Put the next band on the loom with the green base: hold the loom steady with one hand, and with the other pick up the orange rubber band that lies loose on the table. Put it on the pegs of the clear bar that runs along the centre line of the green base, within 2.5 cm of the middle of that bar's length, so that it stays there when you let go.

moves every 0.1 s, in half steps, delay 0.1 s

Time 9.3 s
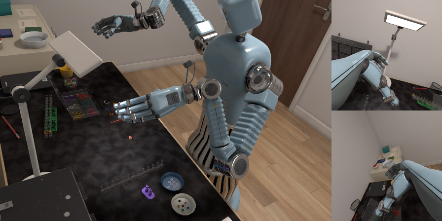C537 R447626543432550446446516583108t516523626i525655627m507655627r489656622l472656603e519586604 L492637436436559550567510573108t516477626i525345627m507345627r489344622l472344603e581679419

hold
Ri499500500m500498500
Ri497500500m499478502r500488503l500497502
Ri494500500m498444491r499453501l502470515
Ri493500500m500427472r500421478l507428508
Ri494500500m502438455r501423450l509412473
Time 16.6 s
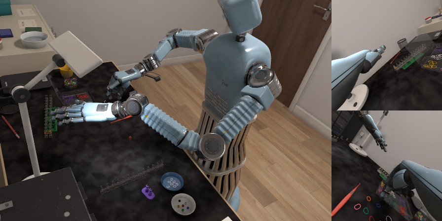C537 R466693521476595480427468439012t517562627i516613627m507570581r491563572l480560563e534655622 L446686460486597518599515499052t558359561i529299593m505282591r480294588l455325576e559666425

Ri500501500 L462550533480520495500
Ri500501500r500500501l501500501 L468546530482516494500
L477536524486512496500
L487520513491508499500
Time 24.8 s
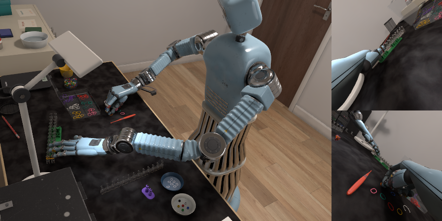C537 R464713518477595479428469438000t524593621i526607626m507569581r491563572l479561563e538670616 L447716441493600501598507480053t558359561i528299593m504282588r481293586l455325576e560666423

R499504502t502498501i498489498 Lm500501503r499502503
Ri498489499 Lr499502504
Ri498490498 Lr499502503
Lm500501502r499502503
Rt500501500 Lm500501503
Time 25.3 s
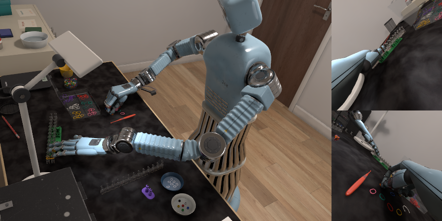C537 R463712518476595479428468438000t525591622i526601627m507569581r491563572l479561563e538670616 L447715442492600501598508480053t558359561i528299593m504282591r481293587l455325576e560666423

hold
Lm501501502
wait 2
R501504503
R501500503 Lr499501503
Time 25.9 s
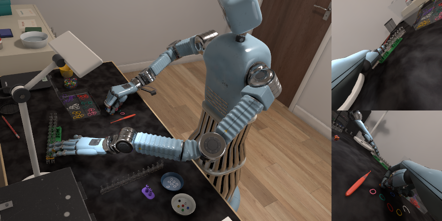C537 R463712518476595479428468438000t525591622i526601627m507569581r491563572l479561563e538670616 L447715442492600501598508480052t558359561i528299593m504282592r480294588l455325576e560666423

R502494501
R500488500
R500476500t500502499 Lr499503505
R500468500 Lm501500501r499504506
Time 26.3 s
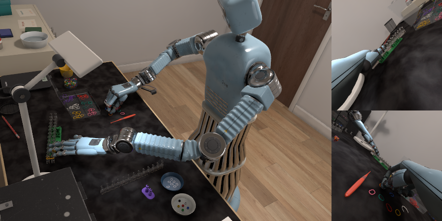C537 R463711518476595480428469438000t525589623i525600627m507569581r491563572l479561563e537668617 L447715442492600501598508480052t558359561i528299593m504282592r480293588l455325576e560666423

R500468500
R498480499 Lr499503503
Lm501499499r498501500
hold
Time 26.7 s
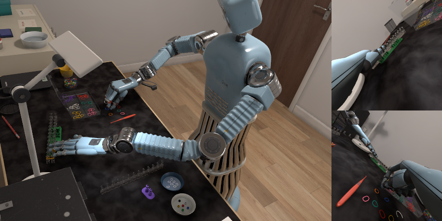C537 R463705519476595480428469438000t524589623i525600627m507569581r491563572l479561563e535665618 L446715442492600501598508480052t558359561i528299593m504282592r480295589l455325576e560666423

L500500500500500500500m501500500
Lm501501501r499502502
Lm501501501r499501501
Lm501500498
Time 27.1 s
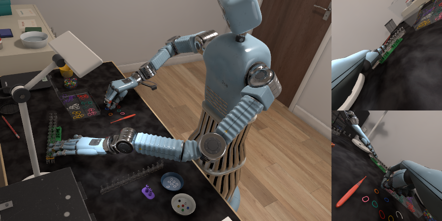C537 R463705518476595480428469438000t524589623i525600627m507569581r491563572l479561563e535665618 L446715442491600501597509480052t558359561i528299593m505283593r480296589l455325576e561666423

Lm500499497r500500501
Rt495492503i500512501 Lm500499496r501499500
Rt495483505i499515502 Lm500499496r501498499
Ri498515502 Lm499499495
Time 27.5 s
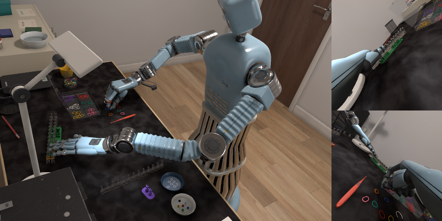C537 R463705518476595480428469438000t521583626i525608628m507569581r491563572l479561563e535665618 L446715442491600501597509480052t558359561i528299593m505283595r480294589l455325576e561666423

Rt497488503i499514500
Rt498493501i500512499 Lm499499494
Rt499496501i501510499 Lr500500499
Lm500500501
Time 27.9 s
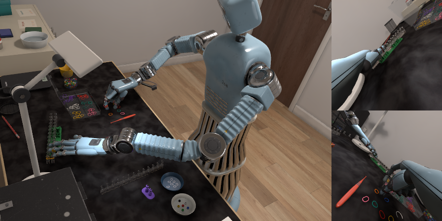C537 R463705518476595480428469438009t519570629i524624628m506569582r491563572l479561563e535665618 L446715442491600501598509480053t558359561i528299593m504282588r480293587l455325576e561666423

Lm500502505r500499498
Lm500502505r500501501
L500498500m500500501
Rt500501500 Lm500501502
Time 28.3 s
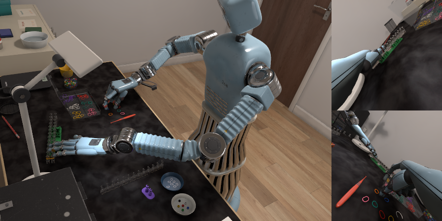C537 R463705518476595480428469438012t519569629i525626628m506569582r491563572l479561563e535665618 L446715442492600501598508480052t558359561i528299593m504283592r480293586l455325576e560666423

Lm500500501
hold
Rt506523492i500490500 Lr500500501
Lm500499499
Rt505521492
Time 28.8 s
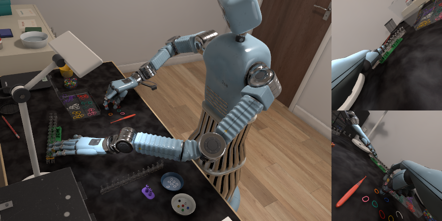C537 R463705518476595480428469438000t522579627i525621628m506569581r491563572l479561563e535665618 L446715442492600501598509480052t558359561i528299593m504283593r480294587l455325576e560666423

Rt502506498
Lm500499499r500500499
Rt500499501
Rt500502499 Lm500499497r500501500
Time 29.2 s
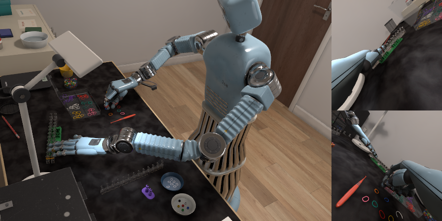C537 R463705518476595480428469438000t525592622i525616628m507569581r491563572l479561563e535665618 L446715441492600501598508480053t558359561i528299593m504281591r480294587l455325576e560666423

Rt500503498 Lm501500500r500500501
hold
Lm501501500
Rt500498501 Lm500499498
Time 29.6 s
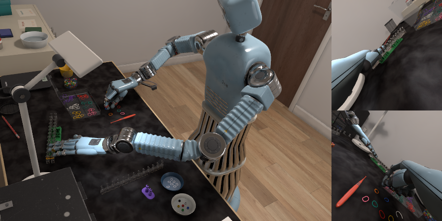C537 R463705518476595480428469438000t525595620i525616628m507569581r491563572l479561563e535665618 L446715442491600501598509480052t558359561i528299593m505282593r480293587l455325576e560666423

Lm500500499
Lm500499496
R500506500 Lm500500498
R503526502 Lm500499496
R505538503499500502500 Lm500499495
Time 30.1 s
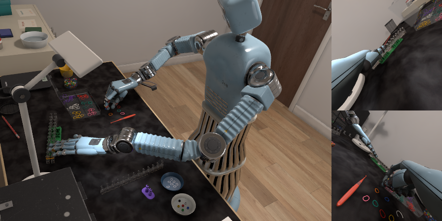C537 R463706519476595480428469438000t525593621i525616628m507569581r491563572l479561563e535665618 L446715442491600501598509480052t558359561i528299593m505283593r480294588l455325576e560666423

R503532502 Lm500499494
R500518500 Lm499498493
R500512500 Lm500498492
R500508500 Lm500500499
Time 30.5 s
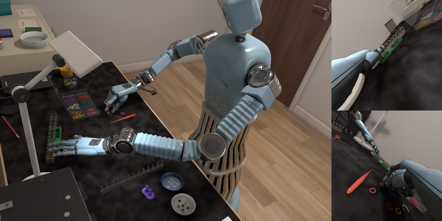C537 R464712519476595479428468439000t525593621i525616628m507569581r491563572l479561563e539670617 L446715441491600501598509480053t558359561i528299593m505281588r480293587l455325576e561666423

Lm500502504
Rt499498501 Lm500502506
Lm500501504r500499498
hold
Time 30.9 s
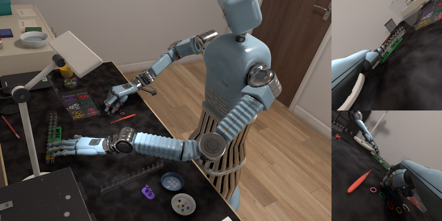C537 R464713519476595479428468439000t525593621i525616628m507569581r491563572l479561563e539670617 L446715442492600501598508480052t558359561i528299593m505282591r480293587l455325576e560666423

Lr500501500
R497504498
R493504496t500498501
R494504494
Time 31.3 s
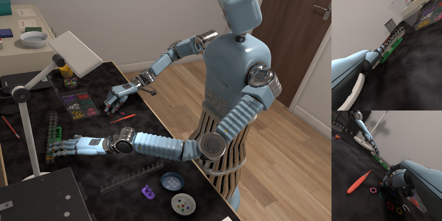C537 R463713518476595479428468439000t525593621i525616628m507569581r491563572l479561563e539670616 L446715442492600501598508480052t558359561i528299593m505282592r480294587l455325576e560666423

R495504497
hold
Rt501499501
hold
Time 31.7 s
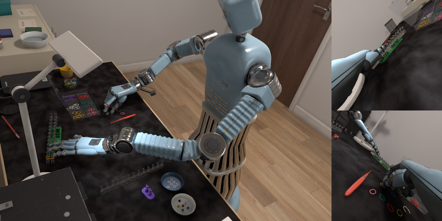C537 R463712518476595479428468438000t525592621i525616628m507569581r491563572l479561563e538670616 L446715442492600501598508480052t558359561i528299593m505282592r480294587l455325576e560666423

hold
Ri500489500
Rt499499501i501485498
Ri500486498
Rt498499500i499487497
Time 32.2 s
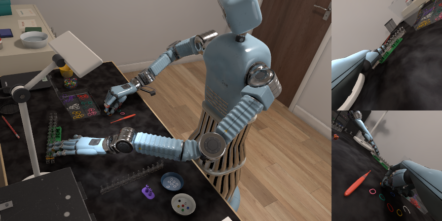C537 R463712518476595479428468438000t526593621i526605627m507569581r491563572l479561563e538670616 L446715442492600501598508480052t558359561i528299593m505282592r480294587l455325576e560666423

Ri498488498
Rt498499500
Rt499500500
hold
Rt501501500
R501508503
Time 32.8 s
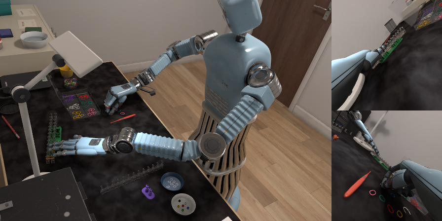C537 R462712517476595479428468438000t525591622i525601627m507569581r491563572l479561563e538671616 L446715441492600501598508480052t558359561i528299593m505282592r480294587l455325576e560666423

hold
L500500500
R501506503
R501504503
R501500503
R500494500 Lm500500499
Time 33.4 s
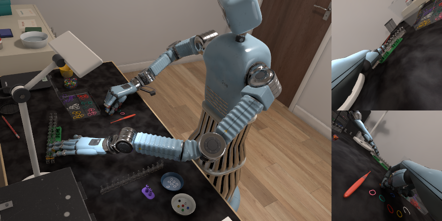C537 R462712518476595479428468439000t525591622i525601627m507569581r491563572l479561563e538671616 L446715441492600501598508480052t558359561i528299593m505282592r480294587l455325576e560666423

R500488500
R500476500t500502499
R500466500
R500456500 Lm500500501
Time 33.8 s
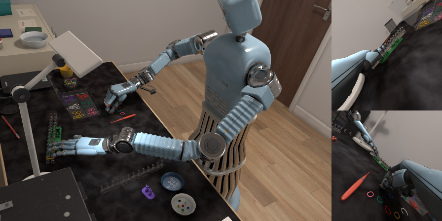C537 R462709518476595479428468439000t525589623i525600627m507569581r491563572l479561563e537669617 L446715442492600501598508480052t558359561i528299593m505282591r480294587l455325576e560666423

R500450500
R501468498
R501488498
hold
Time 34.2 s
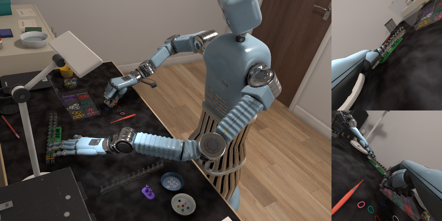C537 R462701518476595479428468439000t525589623i525599627m507569581r491563572l479561563e534663619 L446715441492600501598508480052t558359561i528299593m505282592r480294587l455325576e560666423

hold
R500492472500504500500 L502502501
R497482442500506500500 L502504501
R486476422500508500500e443544436 L500506500
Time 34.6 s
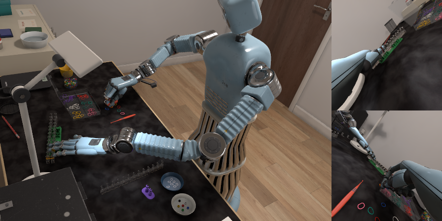C537 R462699514476595480427468440000t525589623i525599627m507569581r491563572l479561563e530667614 L446715442492600501598508480052t558359561i528299593m504282592r480294587l455325576e560666423

R475476416500510500500
R464480416500510500500 Lr500500501
R455482418500508500500
R448486423500508500500 Lr500501503
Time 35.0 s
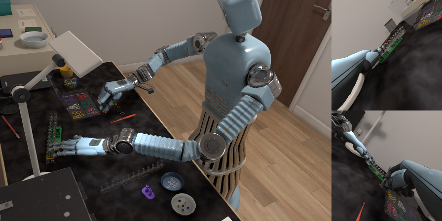C537 R457695498474595482423468445000t525589623i525599627m507569581r491563572l479561563e519675600 L446716442491600501598509480053t558359561i528299593m505282591r481294586l455325576e561667423

R439490430500508500500 L500502500r500501502
R433494433499510502500
R427498439499510502500e463500418
R423502445499510502500e463492425 Lr499501502
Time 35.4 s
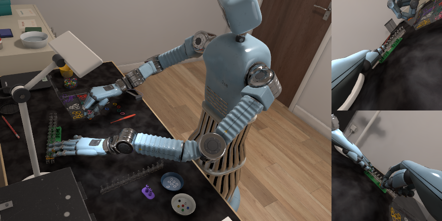C537 R444693482474595484419469450000t525589623i525599627m507569581r491563572l479561563e509679580 L446716442491600501598509480053t558359561i528299593m504282591r481294587l455325576e561667423

R419504452499510502500e469490426
R418510459500510500500
R416512465499508502500
R425514477499508502500
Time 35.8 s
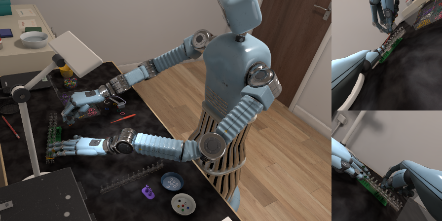C537 R427694471473595486416469456000t525589623i525599627m507569581r491563572l479561563e501677563 L446716442491600501598509480053t558359561i528299593m504282591r480293587l455325576e561667423

R443512487499506502500 Lr500502503
R468508495499504502500 Lm500501502
hold
hold
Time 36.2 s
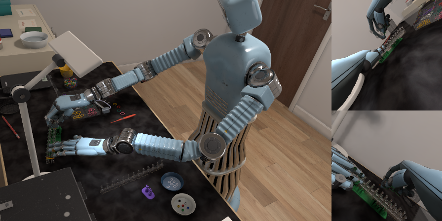C537 R414696467472595487414469459000t525589623i525599627m507569581r491563572l479561563e498674553 L446716442491600501597509480053t558359561i528299593m504282591r480294588l455325576e561667423

hold
Lm501501501
Lr499501502
R498508499
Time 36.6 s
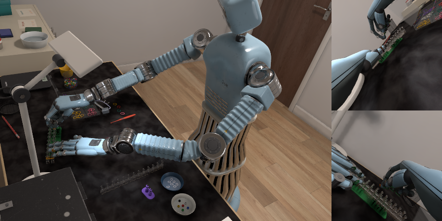C537 R414696467471595487414468460000t525589623i525599627m507569581r491563572l479561563e499674554 L446716442491600501597509480052t558359561i528299593m504282592r480294588l455325576e561667423

R498520496
R498524496
R498520499
R500512500
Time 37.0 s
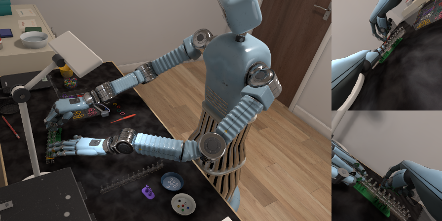C537 R414700466471595487414468460000t525589623i525599627m507569581r491563572l479561563e499675552 L446716442491600501597509480052t558359561i528299593m505282592r480294587l455325576e561667423

R502508501
hold
R500500500
Lm500500501r500502503
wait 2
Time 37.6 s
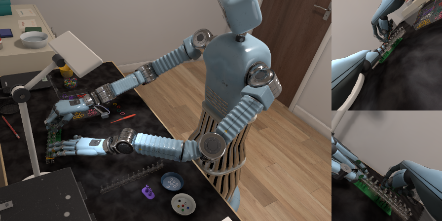C537 R414702466471595487414468460000t525589623i525599627m507569581r491563572l479561563e500676552 L446716442491600501597509480052t558359561i528299593m505282591r480294587l455325576e561667423

R500500500i500507500
hold
hold
Lm501500500
